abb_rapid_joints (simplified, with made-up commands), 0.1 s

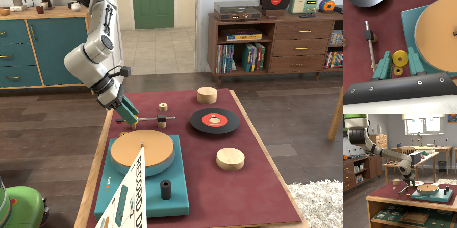R joints -29 73 114 109 -30 -75 84, 774 -164 110, 56 -1 -83, -2 -100 0, 36. Torso joints 557. Base. Camera 869 -949 562, 3 87 -50, 100 -5 -3
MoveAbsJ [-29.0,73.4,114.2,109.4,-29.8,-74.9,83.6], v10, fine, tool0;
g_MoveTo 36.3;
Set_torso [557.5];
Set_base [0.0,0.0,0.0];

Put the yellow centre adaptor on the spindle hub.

MoveAbsJ [-23.7,75.7,112.7,105.9,-31.5,-67.0,91.7], v400, fine, tool0;
g_MoveTo 26.3;
Set_base [0.1,0.0,0.0];
